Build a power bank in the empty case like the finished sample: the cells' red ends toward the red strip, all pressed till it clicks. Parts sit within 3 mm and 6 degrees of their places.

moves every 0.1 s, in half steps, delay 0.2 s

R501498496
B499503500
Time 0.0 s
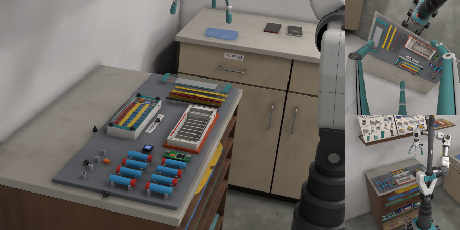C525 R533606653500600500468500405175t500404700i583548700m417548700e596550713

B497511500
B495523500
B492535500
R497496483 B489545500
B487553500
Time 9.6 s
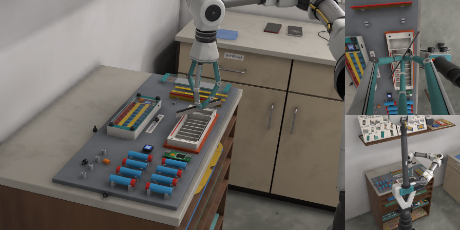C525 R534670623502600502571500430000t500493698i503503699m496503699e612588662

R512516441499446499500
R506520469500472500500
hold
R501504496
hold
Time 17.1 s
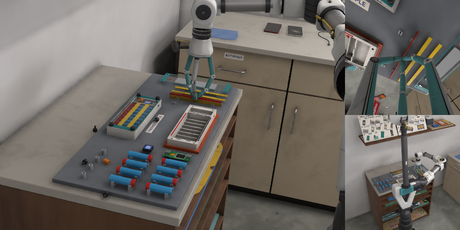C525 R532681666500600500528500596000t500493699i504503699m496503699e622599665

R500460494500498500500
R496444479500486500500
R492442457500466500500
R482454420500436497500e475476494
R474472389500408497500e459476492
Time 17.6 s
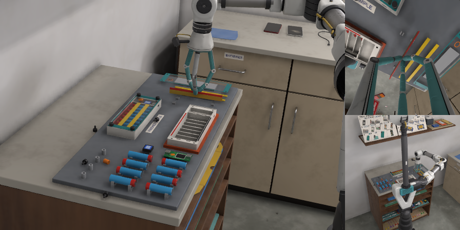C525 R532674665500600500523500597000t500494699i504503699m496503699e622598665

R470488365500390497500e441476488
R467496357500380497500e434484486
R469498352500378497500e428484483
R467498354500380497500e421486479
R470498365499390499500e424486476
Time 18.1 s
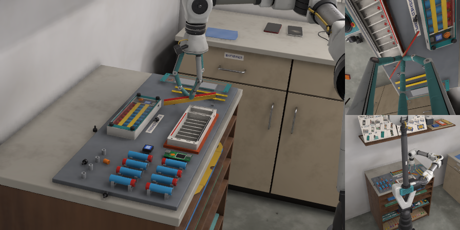C525 R526670639501600501452499587000t500494699i504503699m496503699e612592663

R475502382499404499500e434490478
R484512418500432500500
R492520452500458500500
R496518479
hold
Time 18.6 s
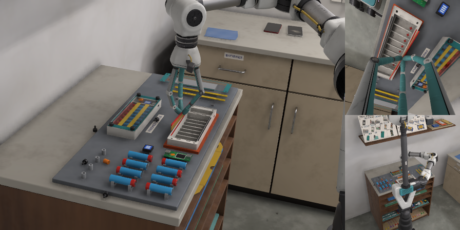C525 R520671614501600503406500533000t500494699i504503699m496503699e595589658

hold
hold
R503500497
R503504497
R501508496
R501508496
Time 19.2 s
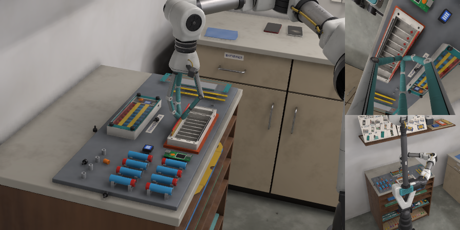C525 R519674613501600502404500528000t500494699i504503699m496503699e593590658

R500504494
R500500494
R500498494
R500498494
R501502496499500501500
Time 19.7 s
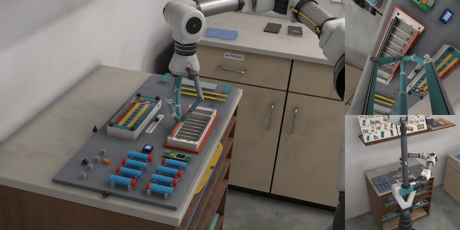C525 R519675612501600503404500528000t500494699i504503699m496503699e593591658

R500504497496500501500
R500504500
R499502501
R500500500499500501500
R500500500
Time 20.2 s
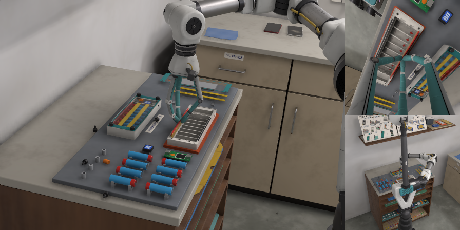C525 R519676612500600501404500528000t500494699i504503699m496503699e594591658

R501500499
hold
hold
hold
R500496497t500510496i488492494m512492494
R500494497t500499500i500500501m500500501
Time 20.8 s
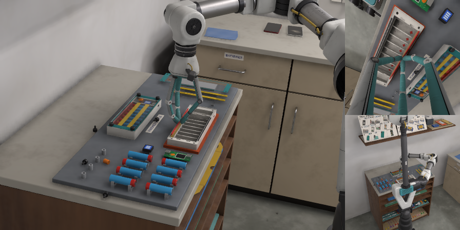C525 R519677613500600500404500528000t500494699i504503699m496503699e594592658

Ri501500500m499500500
R503492497t500499500i501501500m499501500
R503488497t500499499i501501499m499501499
R501484499t500498499i502501499m498501499
Rt500494500i506502500m494502500
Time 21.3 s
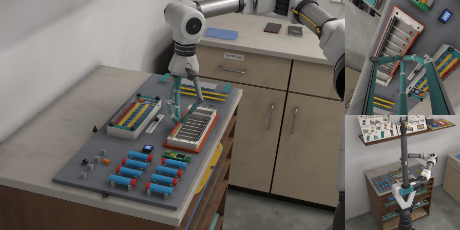C525 R519676613500600500404500528004t500491699i506505699m494505699e594592658

R500492497t500495501
Rt500498501m496502501
hold
Rm499500500
R503496497t500497500i503502500m497501500
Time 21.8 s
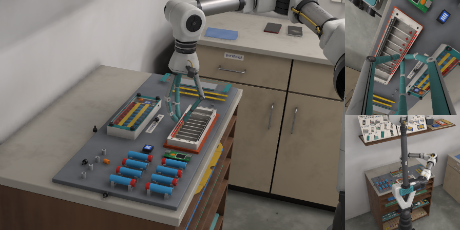C525 R519675613500600500404500528015t500485699i512507699m488507699e594591658

R502488490500506500500t500491500i508505500m492504500
R500480477500518500500t500490500i509505500m491505500
R500480445500544500500
R497488411500574500500
R497494378500602500500
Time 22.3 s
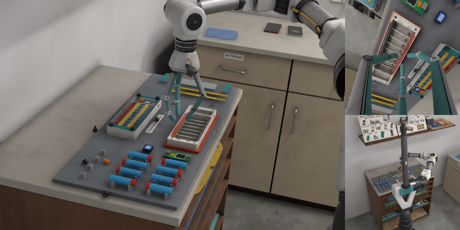C525 R519673611500600500406500535035t500476699i520512699m480512699e594591658

R495496360500618500500e420464446
R496498351500626500500e415458438
R496498349500628500500e414454428
R497500356500624500500e415468424
R497504370500614500500e425472425
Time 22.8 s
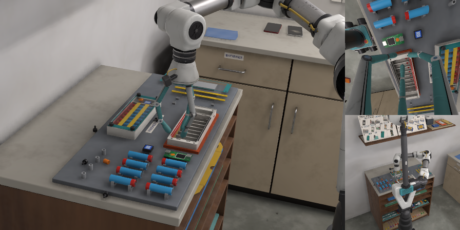C525 R517672583500600500459500591037t500475699i522513699m478513699e579584648

R497512402499586501500e444488442
R500524439499554501500e465502467
R502524473499526501500e483508486
R502514490
hold
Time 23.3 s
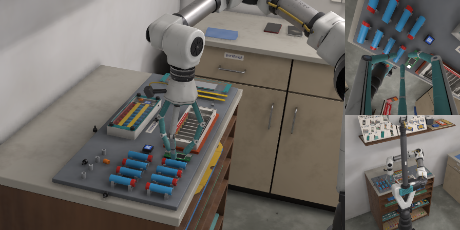C525 R516675561500600501526499597037t500475699i522513699m478513699e563578633

hold
hold
R499508499
R499516499
R499524499
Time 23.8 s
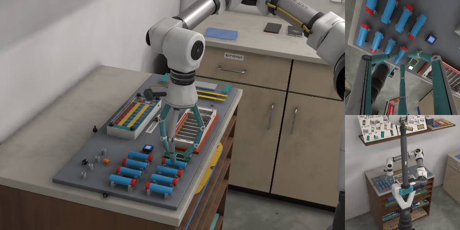C525 R516676560500600500528500596037t500475699i522513699m478513699e562579632

R500522497
R501516499
hold
hold
hold
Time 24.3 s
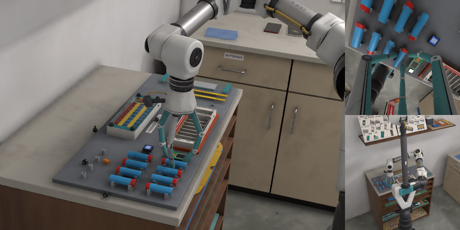C525 R516681560500600500528500596037t500475699i522513699m478513699e561581632

Rt500502500i498499500m502499500
Rt500504500i496498500m504498500
Rt500504500i496498500m504498500
Rt500499500i496498500m504498500
Rt500499500i496497500m504497500
Ri496497500m504497500
Ri496498500m504498500
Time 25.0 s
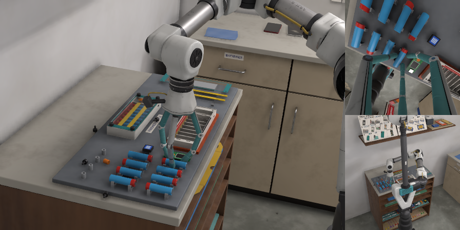C525 R516681560500600500528500596029t500476700i517510699m483510699e561581632

Ri496498500m504498500
Ri496498500m504498500
Ri496498500m504498500
Ri496497500m504497500
Ri496497500m504497500
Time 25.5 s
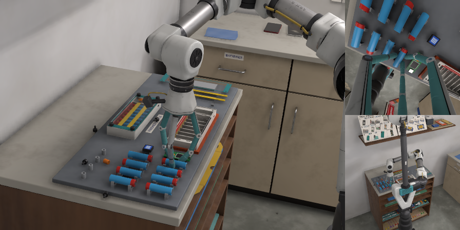C525 R516681561500600500528500596020t500476700i510506699m490506699e561581632

Ri496497500m504497500
Ri500500499m505497500
R501498496i498499499m502499499
Rt500507498i492495497m507495496
Rt500512496i486491494m513491493
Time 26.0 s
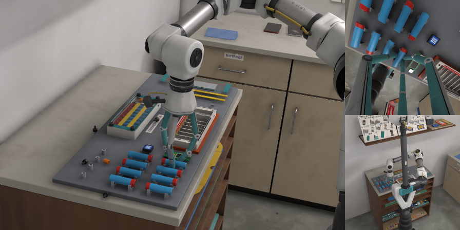C525 R516681561500600500528500596014t500475700i507505699m494504700e561581632

Rt500515495i483489492m517489491
R500494497t500514496
R501478499i485490493
R503460506m516490493
R508450528
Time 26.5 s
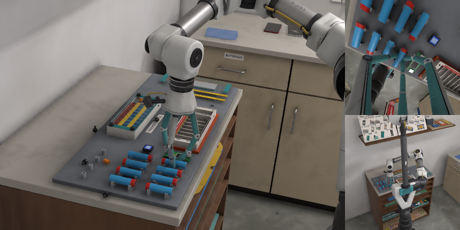C525 R516680560500600500528500596010t500478699i504504699m496504699e561581632

R513454557499500499500
R519468598e578498569
R526484625
R529496633
R526502619
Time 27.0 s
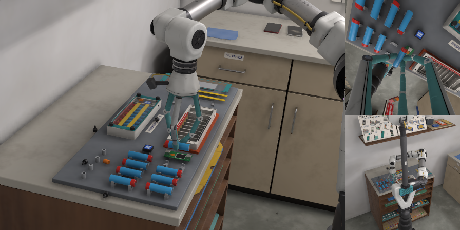C525 R518672572500600499528501596010t500478699i505504699m496504699e569579639

R520514584
R512524547
R505522517
R500510503503500500500i484489492m515489492
R500500497
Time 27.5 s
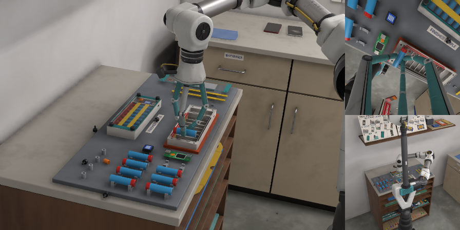C525 R523675593500600499528501596010t500478699i505504699m496504699e586583652

hold
hold
R501502499t500512497i486490493m513490494
R503508500501502501500t500510498i488492495m510492495
Rt500508498i490493495m509493496
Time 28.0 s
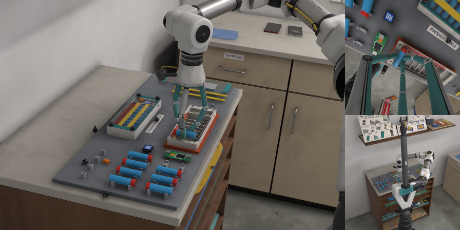C525 R523676593500600500528500596010t500478699i504504699m496504699e586584652

Rt500508498i491494496m508494496
Rt500507498i492494496m507495497
Ri493495497m506495498
Rt500506499i494495497
Rt500505499i495496498m504496498
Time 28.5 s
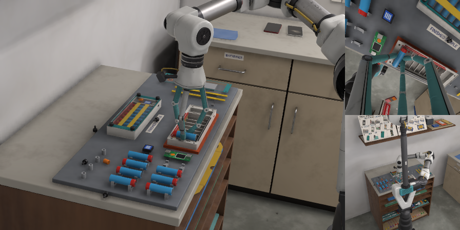C525 R523677594500600500529500596011t500477699i504503699m495503699e586585653

Rt500502500i498499499m502499499
R501496496t500500499i501500500m500500499
R501494496t500499500i501500500m499501500
R501492496t500498500i502501500m498501500
R500488492493500501500t500498500i502501500m498501500e513496504
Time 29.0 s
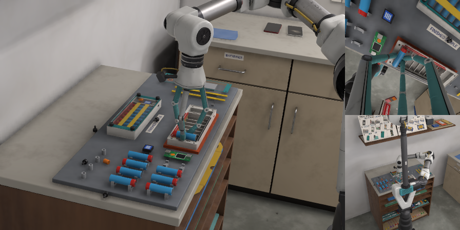C525 R523677594500600500529500596014t500475699i505504699m494504699e586585653

R497484486489500503500t500495500i507503500m494503500e520502512
R495484477480498505500t500494500i513507500m487507500
R495490472479498507500t500497500i513507500m487507500
R496500476483498505500t500501500
R497508486t500503500
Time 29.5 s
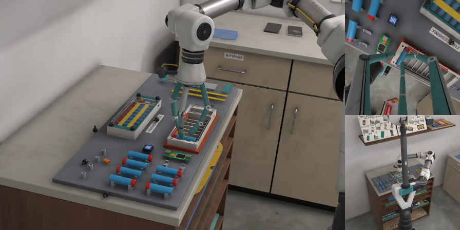C525 R522675591498600492528508596034t500469699i516510699m484510699e588584654

R499512493497500500500t500503500
R503516497t500503500
R503516497t500503500
R503518497
Ri500500501
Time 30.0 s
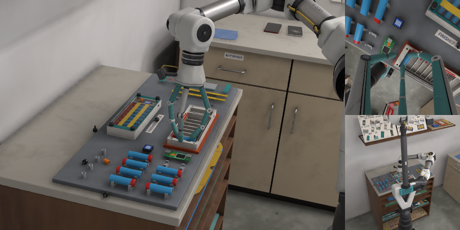C525 R521677588496599487528514595039t500473699i522513699m478513699e589588655

Rm499500501
hold
hold
R499492496
R493476490i501501501
R475464471503500500500i501501501
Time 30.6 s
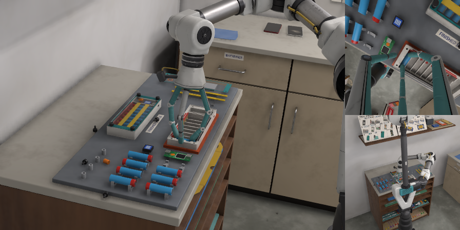C525 R521678588496599487528514595038t500474699i522512699m479513699e589588655

R456460448506500500500e440470458
R432472421509500497500e405466433
R414486402511500497500i499499499e383472410
R406496394513500496500e375482393
R406498394511500497500e385488386
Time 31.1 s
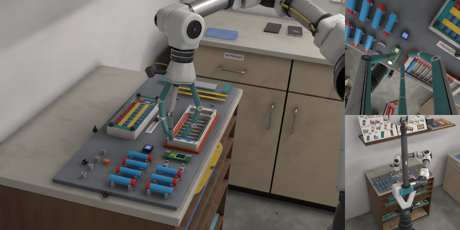C525 R512672579498599490528510596039t500474699i523513700m477513700e579583649

R415502404511500497500e401500395
R428506417508502500500e422504408
R451518444507502502500e445512434
R472524468504500501500
R490520487
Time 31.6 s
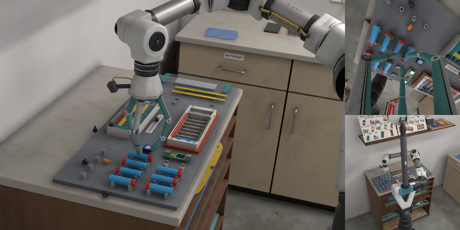C525 R493673559501600499528501596038t500474699i522512699m477513700e554581625

R499510496
hold
hold
hold
R501508499
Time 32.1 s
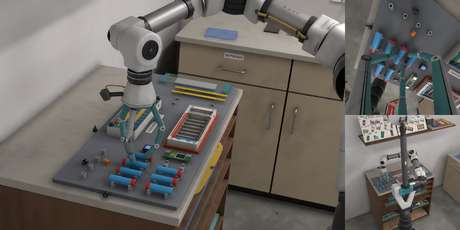C525 R491676557500600500528500596038t500474699i522512699m477513700e550582620

R501516499
R503524497
R501522496
R501514496
hold
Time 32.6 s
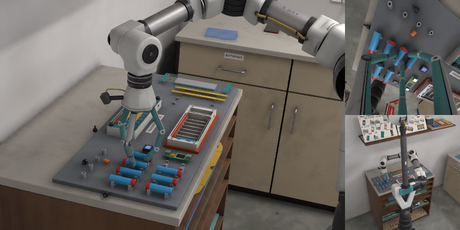C525 R491679557500600500528500596038t500474699i522512699m477513700e550584620

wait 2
Rt500504500i496498500m505497499
hold
Rt500504501m505497500
Rt500504500i497498500m504498500
Rt500499500i497498500m504498500
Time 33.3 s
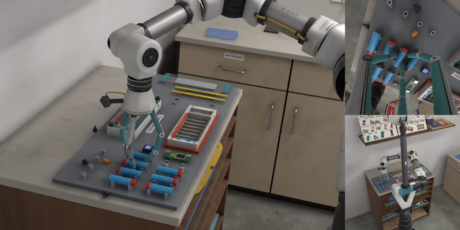C525 R491681557500600500528500596031t500477699i519511699m481511699e550585620

Ri497498500m504498500
Ri497498500m504497500
Ri497498500m504497500
Ri497498501m504497500
Ri497498501m504498500
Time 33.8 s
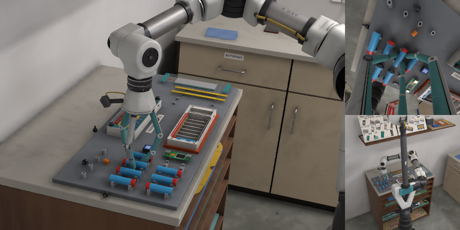C525 R491681557500600500528500596024t500477700i514508699m487508699e550585620

Ri496498500m501500500
Ri495497500m499500500
Ri495497500
Rt500503499i497498499m503498499
Rt500509497i492495495m510494496
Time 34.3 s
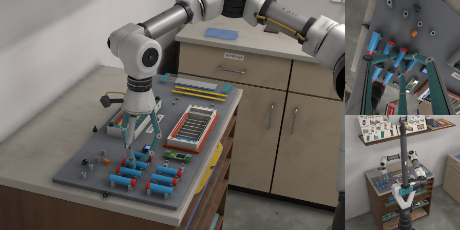C525 R491681557500600500528500596018t500476700i509505700m490506700e550585620

Rt500514496i487491493m516491493
R501490499t500515496i486489493m514490494
R501472499i488489494m511490495
R510458507t500514496
R522450523t500513496
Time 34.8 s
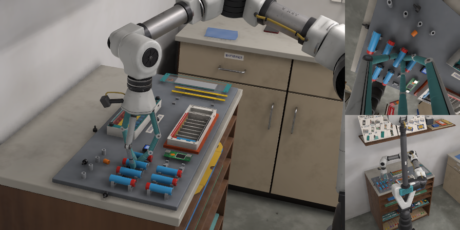C525 R491680557500600500528500596011t500478699i505505698m495505698e550585620

R543458550
R564472578i489488494m510490495
R580488598e583488592
R587496608500500500500
R590498611
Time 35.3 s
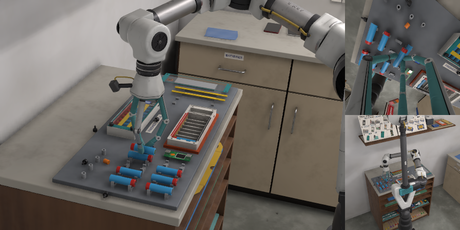C525 R497672564500600500528500596010t500478699i505504698m495504698e557580628

R589498609t500514496i490488494m509489495
R584500605
R575502592e601516567
R560510570e580514548
R537520542i491487494
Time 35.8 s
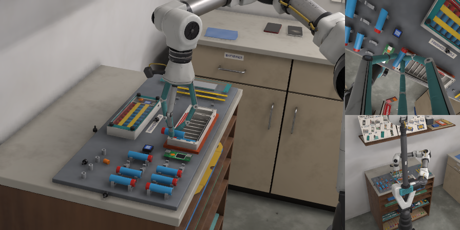C525 R516672589499600499528501596010t500478699i505504698m495504698e580581648

R518522519
R506516506
Ri486492494m513492494
hold
hold
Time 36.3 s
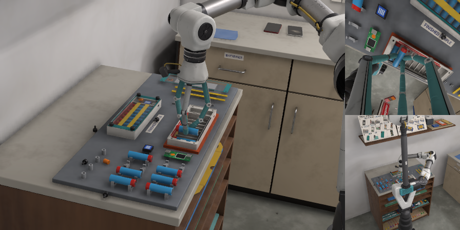C525 R524676599500600500528500596010t500477699i505503698m495503698e591584655

R499504496t500512497i488491495m511492495
R500508494t500510498i491493496m509493496
R500508494t500509498i492494496m507494497
Rt500508498i493495497m506495497
Rt500507498i494495497m505496497
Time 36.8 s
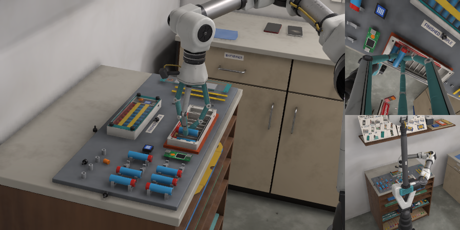C525 R524677599500600500528500596011t500478699i505504698m495504698e590584655

R501498499i495495498m505496498
Ri496496498m505496498
Rt500506499
Rm504496498
Rt500503499i498498499m502498499
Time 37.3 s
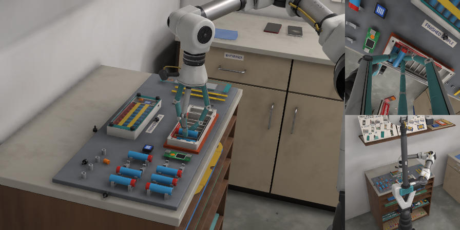C525 R524678599500600500528500596012t500478699i505505699m495505698e590584655

R500496497t500500499i499500500m500500501
R500494497t500499500i501500500m499500500
Rt500499500i502501500m499501500
R501490496499500501500t500498500i502501500m498501499
R500482492494500503500t500498500i503501500m497501500
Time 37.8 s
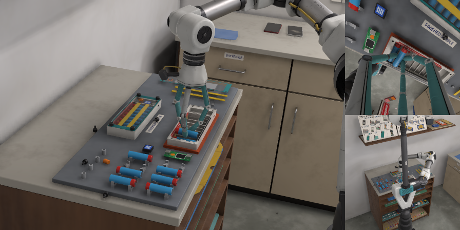C525 R524678599500600500528500596014t500476699i506506699m494505699e590584655

R499480482487500504500t500493500i511505500m488506500
R495484472479500507500t500495500i513506500m487506501
R495494472479500507500t500498500i511505500
R496504482t500502500
R500510492t500504500m498501500
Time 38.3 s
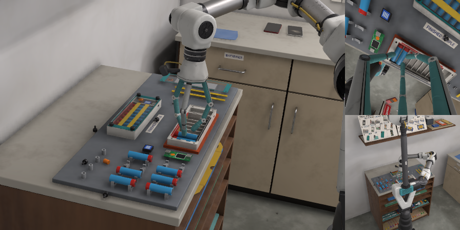C525 R524675596498600493528507596034t500470699i517510699m483511699e593585656

R500514494t500504500
R501514496
R501516499i500500501
R501516499m499500501
hold
